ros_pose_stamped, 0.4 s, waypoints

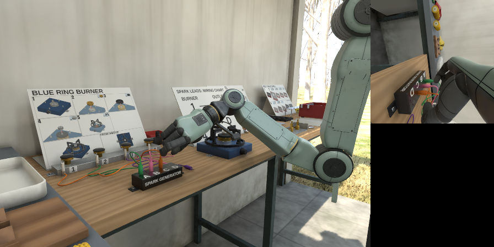R 590 92 938, 73 -3 -68, 20 96 17, 35, tips 20 18 137, 21 92 134, 8 52 88, -13 49 79. Camera 381 761 1152, 22 -96 -17, -97 -22 0
pose: {position: {x: 0.5895, y: 0.0919, z: 0.9384}, orientation: {x: 0.126, y: 0.908, z: 0.041, w: 0.398}}
gripper: {position: 0.0347}
thumb: {thumb_x: 0.0201, thumb_y: 0.0182, thumb_z: 0.1368}
index: {index_x: 0.0210, index_y: 0.0917, index_z: 0.1341}
middle: {middle_x: 0.0075, middle_y: 0.0524, middle_z: 0.0885}
ring: {ring_x: -0.0134, ring_y: 0.0487, ring_z: 0.0788}

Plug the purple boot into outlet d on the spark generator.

pose: {position: {x: 0.5513, y: 0.0454, z: 0.9423}, orientation: {x: 0.244, y: 0.946, z: 0.065, w: 0.204}}
gripper: {position: 0.0395}
thumb: {thumb_x: 0.0199, thumb_y: 0.0162, thumb_z: 0.1400}
index: {index_x: 0.0195, index_y: 0.0964, index_z: 0.1405}
middle: {middle_x: 0.0076, middle_y: 0.0523, middle_z: 0.0892}
ring: {ring_x: -0.0134, ring_y: 0.0487, ring_z: 0.0794}
